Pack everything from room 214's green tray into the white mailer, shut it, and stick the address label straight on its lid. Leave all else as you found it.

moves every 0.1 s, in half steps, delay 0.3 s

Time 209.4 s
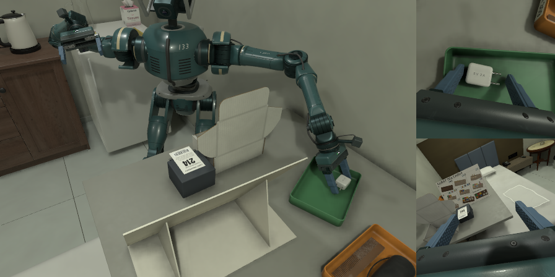C539 R394589471535530411406512467110e328605569 L608668401539582458427500431080e582605497

L500500500500500500490
L500500500500500500490
L500500500500500500490
hold
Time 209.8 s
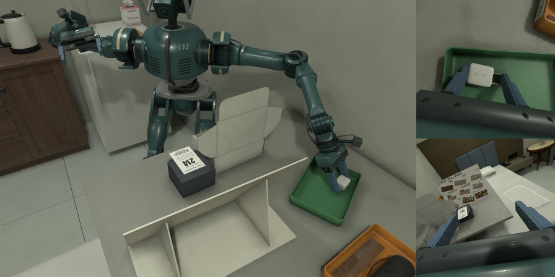C539 R394589471535530411406512467110e328605569 L608668400539582458427500431061e582605497

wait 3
L498464502
L494426504
L488402506500500500500
L482400509
L474398511500502500500
L470396513
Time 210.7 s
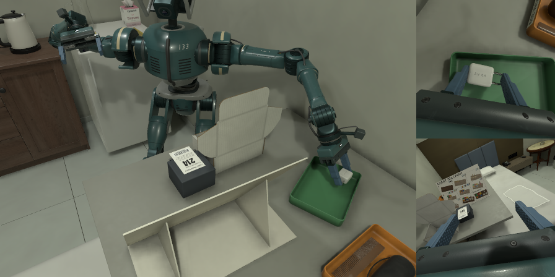C539 R394589471535530411406512467110e328605569 L607658401539582458427500431061e583603498

L468396513500502500500e498466510
L467398515502502500500
L463398515
L461402517500504500500
